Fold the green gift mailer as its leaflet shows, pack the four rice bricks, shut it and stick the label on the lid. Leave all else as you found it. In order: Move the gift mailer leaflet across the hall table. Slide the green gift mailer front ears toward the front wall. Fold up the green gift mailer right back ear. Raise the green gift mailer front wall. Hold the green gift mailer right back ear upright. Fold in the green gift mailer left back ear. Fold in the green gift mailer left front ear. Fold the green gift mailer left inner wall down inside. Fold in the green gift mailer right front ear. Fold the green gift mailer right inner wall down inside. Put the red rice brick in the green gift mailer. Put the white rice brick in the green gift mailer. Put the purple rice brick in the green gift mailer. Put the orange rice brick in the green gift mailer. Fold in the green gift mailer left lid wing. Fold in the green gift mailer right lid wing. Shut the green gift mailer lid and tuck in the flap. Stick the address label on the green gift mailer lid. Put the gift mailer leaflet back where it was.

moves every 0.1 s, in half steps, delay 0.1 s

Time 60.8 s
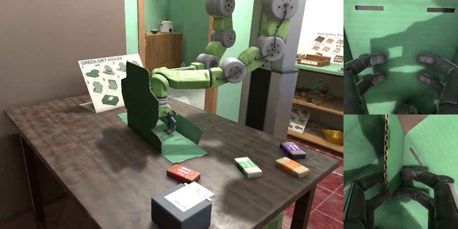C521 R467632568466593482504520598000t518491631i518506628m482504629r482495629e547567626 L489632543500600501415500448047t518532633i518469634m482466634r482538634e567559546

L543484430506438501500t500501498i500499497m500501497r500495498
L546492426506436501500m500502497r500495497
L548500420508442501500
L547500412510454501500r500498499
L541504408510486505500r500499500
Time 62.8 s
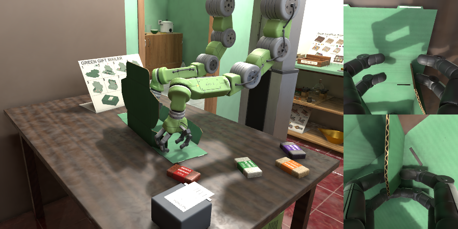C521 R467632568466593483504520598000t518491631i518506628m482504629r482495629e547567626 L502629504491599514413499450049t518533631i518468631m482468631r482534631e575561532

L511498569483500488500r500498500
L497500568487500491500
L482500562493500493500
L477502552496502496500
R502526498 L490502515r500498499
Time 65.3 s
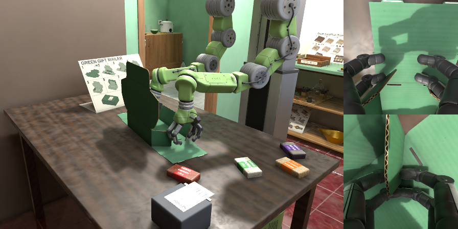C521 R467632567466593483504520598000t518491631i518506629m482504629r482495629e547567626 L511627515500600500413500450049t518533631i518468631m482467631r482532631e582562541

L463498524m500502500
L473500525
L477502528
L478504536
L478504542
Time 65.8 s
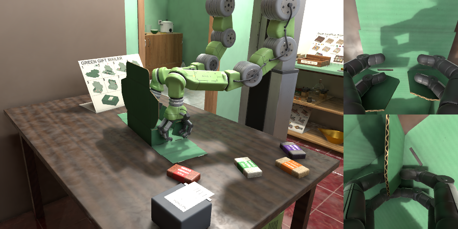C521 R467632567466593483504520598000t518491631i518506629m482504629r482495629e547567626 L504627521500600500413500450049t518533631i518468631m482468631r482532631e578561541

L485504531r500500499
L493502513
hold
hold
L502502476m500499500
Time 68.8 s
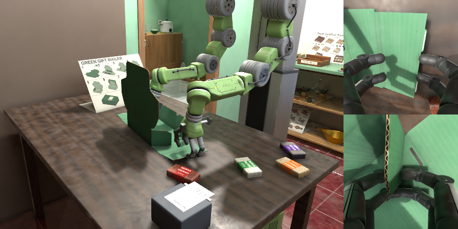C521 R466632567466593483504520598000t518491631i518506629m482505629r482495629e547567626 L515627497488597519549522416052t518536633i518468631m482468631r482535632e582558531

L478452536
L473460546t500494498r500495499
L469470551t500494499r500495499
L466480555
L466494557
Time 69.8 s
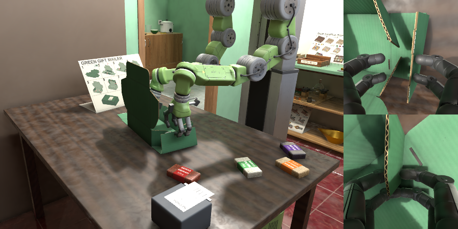C521 R466632567466593483504520598000t518491631i518506629m482504629r482495629e547567626 L505617514489598519549522416046t518530630i518468631m482468631r482530631e580555536

L520536460
L518544466t500501501
L506550484t500501500
L493550505498500500500
L487550525492500495500t501500500
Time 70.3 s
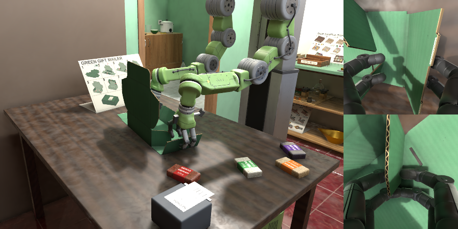C521 R466632567466593483504520598000t518491631i518506629m482504629r482495629e547567626 L509625507488597520548524416048t518532631i518468631m482467631r482532631e581557534

Rt500518485i500474480r500524481 L482546536487498487500t501500500
L480522542480498478500m500500505
L479498544475498471500m500495509
L473478550475498473500m500490511
L467458551480498480500i500496502m500495506r500498499
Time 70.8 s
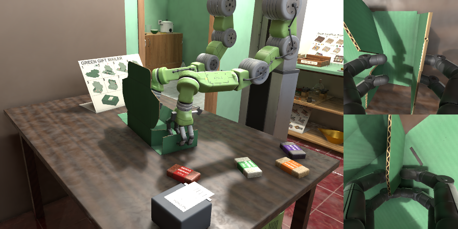C521 R467632567467593483504520598000t518491631i518506629m482504629r482495629e547567626 L506624513492599510549513414046t519534632i518472629m482469632r482534631e579557538

L466450559i500495502
L464456563i500498500m500498500
L466474563t499497500m500499499r500498500
L466486555t499497500i500501500m500501497
L479494532t499499500m500502497r500500501
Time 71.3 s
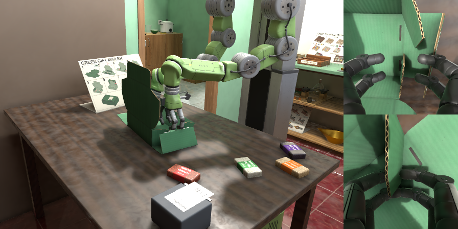C521 R466632567467593483504520598000t518491631i518506629m482504629r482495629e547567626 L498615526498600503550504413050t519533631i518467631m482465635r482532631e574552541

L491498511500500500500m500502497
Lt500501499r500501500
hold
hold
hold
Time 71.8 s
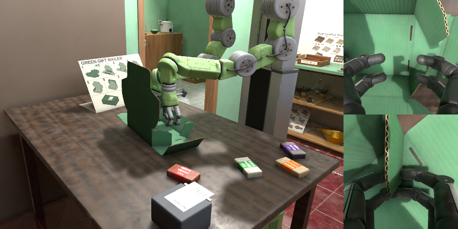C521 R466632567467593483504520598000t518491631i518506629m482504629r482495629e547567626 L496614530498600503550504413048t518532631i518468631m482468631r482533631e572551542

hold
L498502498
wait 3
R504526500498498504500 L512496477502500500500
R504524500499498510500 L527490452506500503500
R504524500499498514500 L541486430508498505500
R504524500499498514500 L548488418510498505500
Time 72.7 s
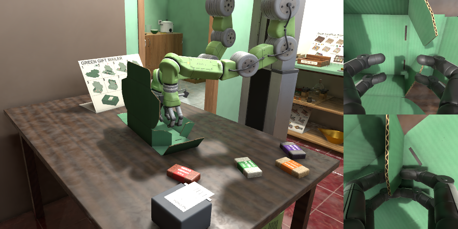C521 R466632567464592483503519598000t518491631i518506629m482504629r482494629e548567627 L498613526497600505550505413048t518532631i518468631m482468631r482533631e575552541

R504524500 L551494411512500505500
L551502411513500507500
L546516418513500507500
L539530432511500507500
L522548460508500505500
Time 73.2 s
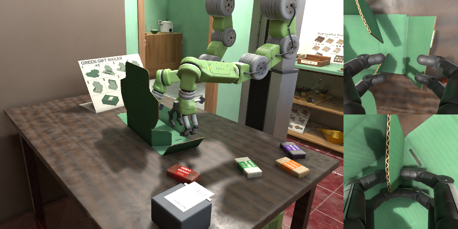C521 R466632567459590484503519598000t518491631i518506630m482504629r482494629e550568627 L512613503490598517549519415048t518532631i518468631m482468631r482533631e583553534

L505558486
L490558515
L481550532500500500500
L478544538
L476536538
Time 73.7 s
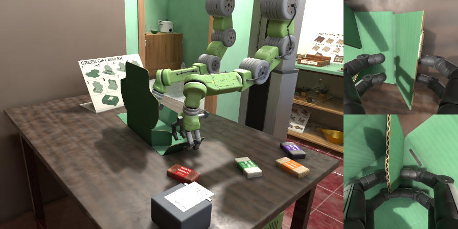C521 R466632567459590484503519598000t518491631i518506630m482504629r482494629e550568627 L512625503489597520549523416048t518532631i518468631m482468631r482533631e582557533

L478528536494498497500
L480518534490498495500e494510516
L483498528487500493500e494504516
L486482523485500492500t500499501e494498516
L489480513488500495500t501499501r500499500e495494510
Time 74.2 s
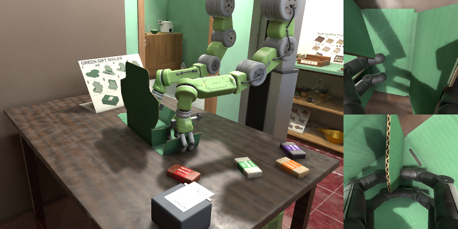C521 R466632567459590484503519598000t518491631i518506630m482504629r482494629e550568627 L507630511493599512550514415049t518534631i518468631m482468631r482534631e580559537

Lr500498500
L498498502t501497500
Lr500497499
L498498502500500500500t500497499r500496499
L495488508496500498500t500497499
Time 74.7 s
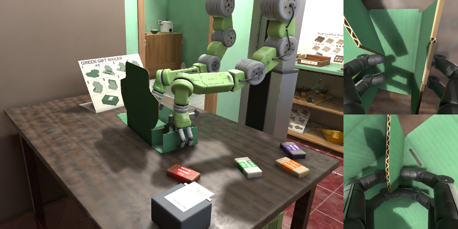C521 R466632567459590484503519598000t518491631i518506630m482504629r482494629e550568627 L507628512495599509551510414050t519534632i518468631m482468631r482534631e580558537

L490472515494500495500
L483456528492500495500t499497499r500496499
L474448542492500495500
L466450555
L462460562t500495499
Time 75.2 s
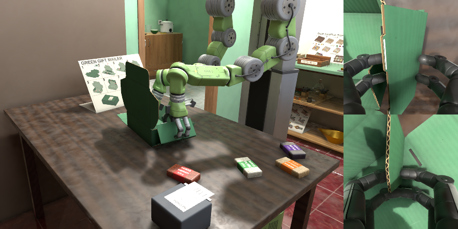C521 R466632567459590484503519598000t518491631i518506630m482504629r482494629e550568627 L504619518498600503551503414050t518534631i518468631m482468631r482534631e578555539

L462476562
L464492557502500500500t500495499r500496500
L476502536t500496500
hold
L498510504t500499502r500500503
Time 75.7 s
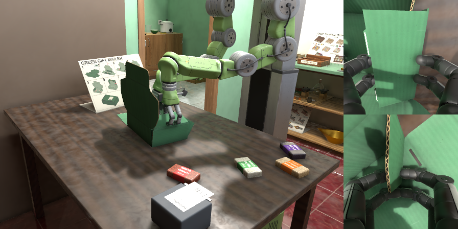C521 R466632567459590484503519598000t518491631i518506630m482504629r482494629e550568627 L496613529498600501551502414046t518530629i518468631m482467631r482529629e573551542

Lr500502503
Lt500501503r500503504
Lt500502503i500499500r500504504
L500512496t500503504i500498501m500499501r500506505
L513516475504500500500t500508511i500492509m500493510r500513513
L527518454506500501500t500516517i500493512m500493514r500516517
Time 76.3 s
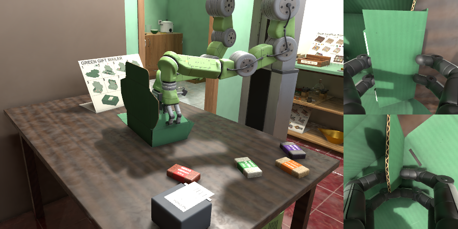C521 R466632567459590484503519598000t518491631i518506630m482504629r482494629e550568627 L496613530498600502551502414046t518530630i518467632m482467631r482529630e573551543

L536522443508500503500t499513515i500492511m500490513r500516516
L536524443510500503500t499507508m500496505r500511509
L529508449510500505500t500496501i500499502r500502504
L522488458510500505500t500498500i500506499m500506499r500497502
L520456466510500505500t501512501i500511499m500511498r500485499
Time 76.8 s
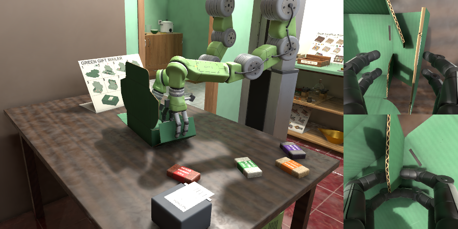C521 R466632567459590484503519598000t518491631i518506630m482504629r482494629e550568627 L504615517496600507551508414071t518545647i518457644m482457645r482549648e578553539

L518424466509500507500t500509501i500511499m500512498r500481494
L524412458511498507500t500505500i500496501m500496500r500508498
L532418445512496505500t500493499i500492501m500492501r500510500
L546450426508492503500t500492499r500507499
L553490415504490500500t500493499
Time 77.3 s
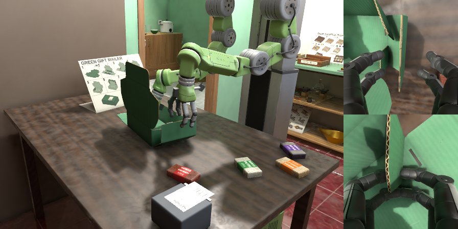C521 R466632567459590484503519598000t518491631i518506630m482504629r482494629e550568627 L510598507489598515551519416073t518550647i518462644m482461644r482545647e582547535

L548536426502488498500t500496498i500501500m500501500r500497499
L533570451502486498500t500486499i500519497m500519497r500481499
Re507504507 L518594478500486500500t500499498i500499500m500499500r500500499e512548501
L508600497498486500500m500496500
L496582524498480500500
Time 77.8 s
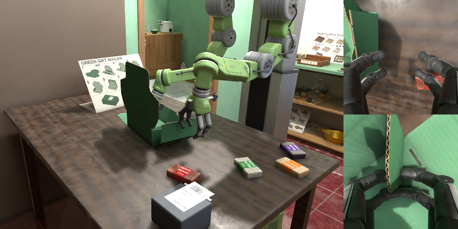C521 R466632567459590484503519598000t518491631i518506630m482504629r482494629e550568627 L520610492487598517560522423056t518538645i518466644m482466644r482535645e586554532

L487552547498474500500
L484508563498470500500
L483474571500470500500
L486460575502470504500
L494464578503470506500
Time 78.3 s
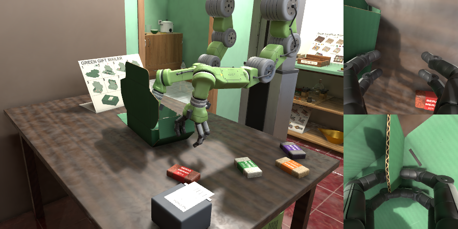C521 R466632567459590484503519598000t518491631i518506630m482504629r482494629e550568627 L517616503484598513575521437068t518543644i518458645m482458644r482542644e590556539

L502474581507472509500
L510484585509472511500
L517498586509476513500i500498500
L522506583509480515500
L511514573509486515500i500498500
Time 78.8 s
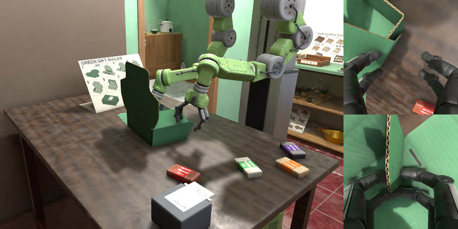C521 R466632567459590484503519598000t518491631i518506630m482504629r482494629e550568627 L519610526471595512586531461068t518543644i518458644m482458644r482542644e609554550

L496522562509492515500
L481528552507498513500
L474528542507502511500
L468522521503502506500i500498501
L464514500
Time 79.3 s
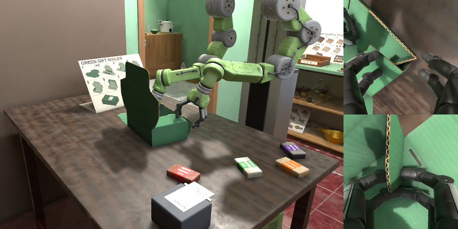C521 R466632567459590484503519598000t518491631i518506630m482504629r482494629e549568627 L517613539460590515584543467069t518543644i518457644m482458644r482542644e615556552

L461512488
L461512484498500496500
L471512489495500489500t500498500i500502500
L484514496492500483500i500502500
L490518499490500477500
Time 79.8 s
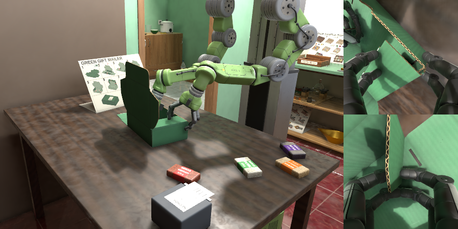C521 R466632567459590484503519598000t518491631i518506630m482504629r482494629e550568627 L509615538461591515585542467072t518544644i518456644m482457644r482542644e607557549

L490520501489500473500
L490520501489500469500t500498500
L492522501489500469500
L492522501489502469500m500501501
L492520501489502471500t500498501
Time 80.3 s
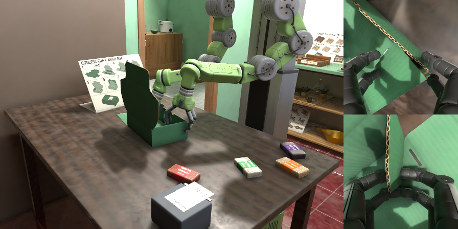C521 R466632567459590484503519598000t518491631i518506630m482504629r482494629e550568627 L508620538483598507592518465069t518543644i518457644m482457644r482542644e594556547

L494512499492500481500
Lm500502500
hold
Lm500502500r500499501
hold
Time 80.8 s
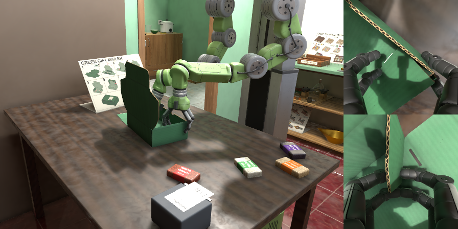C521 R466632567459590484503519598000t518491631i518506630m482504629r482494629e550568627 L507622538497600501593503464069t519542645i518457644m482457645r482543644e585554546

Lt500499500i500503496m500501500r500499500
L500510496498500496500t500501500i500505493
L505518492497500494500i500505493
L509520489499500494500i500504493
L511518487i500504493
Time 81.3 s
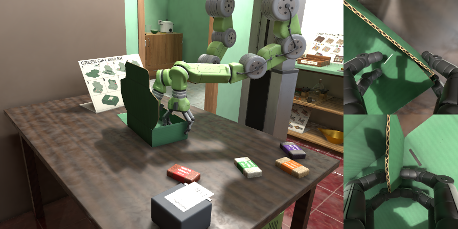C521 R466632567459590484503519598000t518491631i518506630m482504629r482494629e550568627 L508624537499600500593501464064t519543645i518463638m482457645r482542644e584554546

L513516487i500505494m500501500
L515514487i500505496
L514512485500504500500i500505498
L512512485500510500500i500504499
L505508486500522500500i500505500
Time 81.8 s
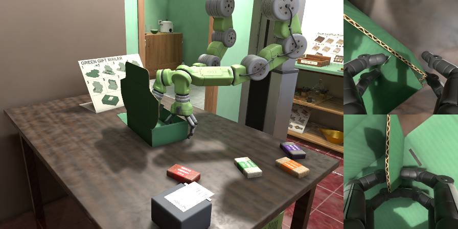C521 R466632567459590484503519598000t518491631i518506630m482504629r482494629e550568627 L511627534500600500592500462057t519543645i518470631m482454645r482542644e586556546

L501504486498532500500i500505500
L495502485498538502500i500505500
L491504487497538506500i500505500
L489504489497538510500t500506501i500505500
L489504487495538512500t500494501i500511496m500519498r500484498
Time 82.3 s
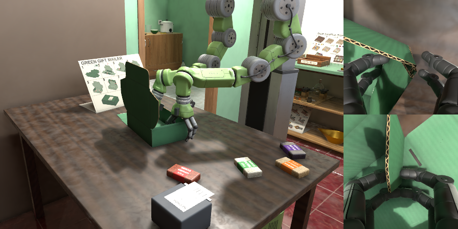C521 R466632567459590484503519598000t518491631i518506630m482504629r482494629e550568627 L511628531497600499577502436052t519543645i518475631m482456645r482542644e587557545

L489504487495536514500t500480499i500521489m500535492r500467492
L487506487492534515500t500468494i500528482m500545484r500456484
L489506489492528517500m500534486r500468487
L493504491492520519500t500482487i500526486m500521474r500485478
L492500495492512521500t500490484i500528488m500519473r500483476
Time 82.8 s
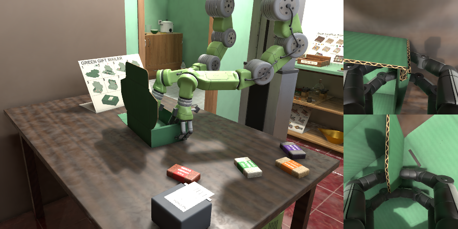C521 R466632567459590484503519598000t518491631i518506630m482503629r482494629e550568627 L507630529482598496554507416008t519515640i518491623m482490635r482511635e594561546

L492500497494506520500t500494479i500527489m500515478
L496498498496504516500t500494484m500509492r500481483
L498498498497502514500t500495491i500524484m500508495
Lt500496497i500524480m500507496
L498498498t500497499i500525479
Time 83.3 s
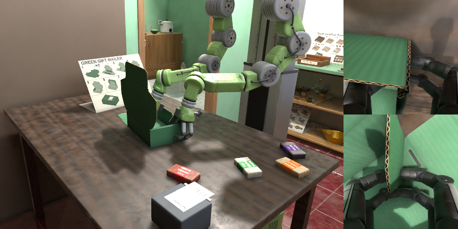C521 R466632566459589483503520598000t518491631i518506630m482503629r482493629e550568627 L506630529471596494551510414005t518517627i518495627m482493626r482515630e599562547

L498498498500500502500t500497499i500525477
Lt500497499i500525476m500506496r500479483
Lt501497500i500525475m500506497
Li500525474m500505497
Li500525473m500505498
Li500525471m500504498
Lt500497500m500504499
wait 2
R500500500500500500500 Lt500498500
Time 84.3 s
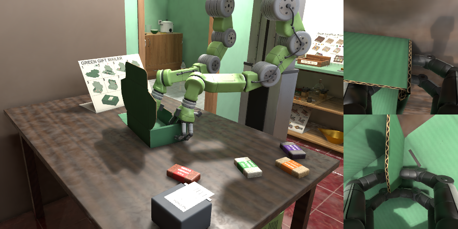C521 R466632566458589483503520598000t518491631i518506630m482503629r482493629e550568627 L506630529470595493552510415006t519518629i518496627m482493627r482515630e599563548

Lr500479482
Li500525471m500503499
hold
Lt500497500m500502500
R502498502500500500500
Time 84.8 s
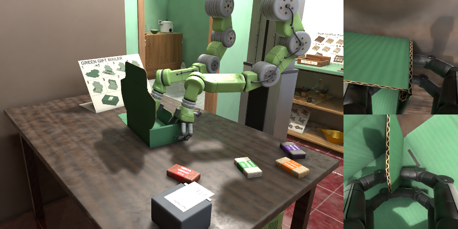C521 R466632566459590485504518598000t518491631i518506630m482504629r482494629e549567627 L506630528470595493552510415006t519519629i518497626m482494627r482516629e600563548

Rm500478481r500524481
R500500500m500478480r500523481
Rm500479481r500522481 Lm500502500
Rm500480481
R502498500500500500500r500521481
Rm500481481r500520481
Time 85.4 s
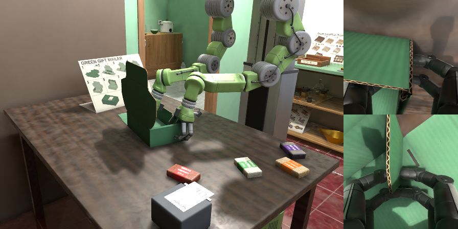C521 R466631566459590485504518598000t518491631i518506630m482504629r482494629e549567627 L506630528470595493552510415006t519519630i518497626m482494628r482516629e600563548

Rr500519482 Lm500501500
Rm500482482
Rr500518483
Rt500510493i500486491m500493493r500507493 Lt499500500i500521479m500497501r500483488
Rt500501500i500499500m500506501r500494501 Lt499502500i500518484m500494502r500487491
Rt500499500i500501500m500507501r500492501 Lt500503501i500515488m500493502r500489493
Rt500498500i500501500m500508502r500492502 Lt500503500i500511492m500499496r500492496
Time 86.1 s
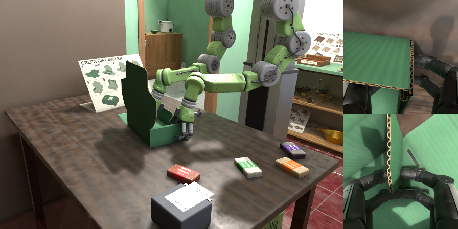C521 R467631566459590486504517598000t518491632i518506630m482507627r482493626e549567627 L506630528470595493552510415007t518521630i518498626m482491629r482517628e600563548

Rt500498499i500502500m500505501 Lt500503500i500509494m500500496r500493497
Rt500497499i500502499 Lt500500498i500506499m500500497r500494497
Rt500495499i500508500m500505501r500496501 Lt500500498i500505500m500497501
Ri500509500m500504502r500496502 Lr500495498
Ri500509500r500497502 Lt500501500i500504499m500497501
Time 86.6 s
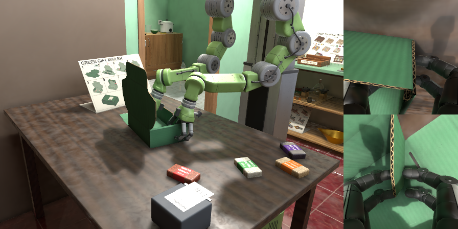C521 R466631566459590486504517598010t518486631i518512630m482515629r482485628e549567627 L506630528470595494551510415008t518523628i518499627m482488626r482518629e600563548

hold
Ri500503500m500500501r500500501 Lt500501500
Rt501500500i500501500 Lt500501500i500503498r500495497
R508498503496498502500i500499500m500499501
R516496506494496503500r500501500
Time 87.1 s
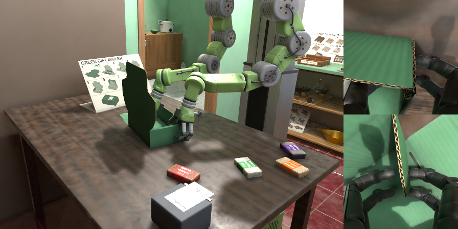C521 R467631566459590485504518598019t518484631i518519630m482517630r482483630e549567627 L506630528470595494551510415009t518524628i518499627m482486627r482518629e600563548

R514498505496496504500i500497500m500498501
Rm500499500 Li500503499r500496498
Ri500497500r500501500
Ri500497500 L500500500500500500500
Ri500497500
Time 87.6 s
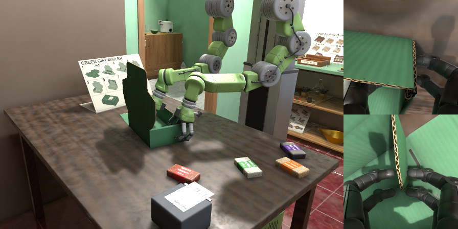C521 R468631567458589482501520598016t519484631i518517631m482515631r482484630e552568629 L506630528470595494551510415009t518524629i518500627m482486627r482519629e600563548

hold
R508490501502494500500i500498500 L504498502
R524470502508478497500
R534454501517456494500 L504498504
R530446499527434491500 Lm500499500
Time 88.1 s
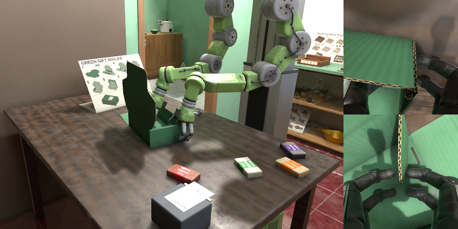C521 R471627567461590482492517598014t519485631i518515631m482515631r482484630e553567630 L506630528470595494551510415009t518524629i518500627m482486627r482519629e600563548

R522446496533414489500
R517442492537398488500 L500498500
R517444490537388490500i500500499
R514450485527382495500i500501500
R510458483514378497500i500501500 Lt500493500i500508498m500507500r500489497
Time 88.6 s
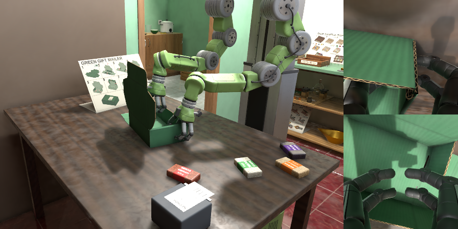C521 R477614566482597486422494562014t519484631i518514630m482515631r482484630e547562625 L506630529470595494551510415009t518524629i518500627m482485627r482519629e600563548

R504464480502378500500
R500470476494378501500e465498484 Lr500489497e500498500
R499476472487378507500e465504484 Li500509496e500496500
R500478462480382514500 Lt500497498
R505484450469386525500
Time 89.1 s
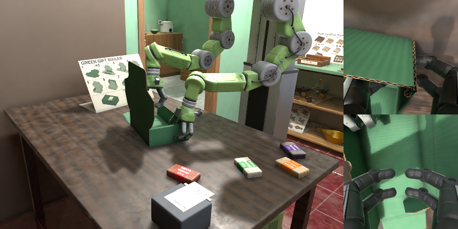C521 R478607559500596473409489461014t519484631i518515631m482515631r482484630e540561621 L506630529470595494551510415005t518521630i518499630m482492627r482516631e600562548

R510490441459390532500
R513492435452394535500
R513494427452402537500
R517498413454416538500
R522500402456432536500
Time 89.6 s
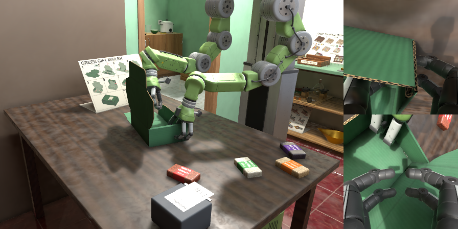C521 R482604539513581443488444418014t519484631i518515631m482515631r482484630e535565619 L506630529470595494551510415006t518521630i518500630m482492627r482516631e600562548

R529502394461448532500
R530504399467460529500
R527506412473468525500
R519504436478478518500
R511502467487488509500
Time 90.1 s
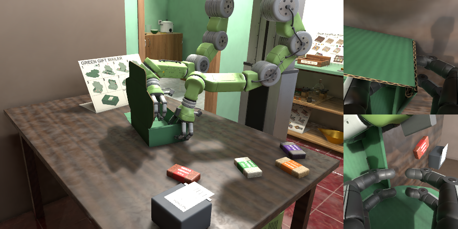C521 R488605516519568429528427438014t519484631i518515631m482515631r482484630e533566613 L506630529470595494551510415006t518521630i518499630m482492627r482516631e600562548

Lt500497499i500510494
hold
hold
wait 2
R504498502
hold
